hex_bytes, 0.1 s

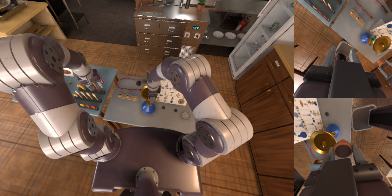R 36 662 378, 0 100 0, -4 0 -100, 57. L -296 537 380, -4 99 14, 94 -1 33, 46. Base. Camera 1118, 0 87 49, 100 0 0

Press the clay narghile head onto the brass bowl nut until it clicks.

80081C7F780B8018008037E57F57F37FB80A7FF824888800806
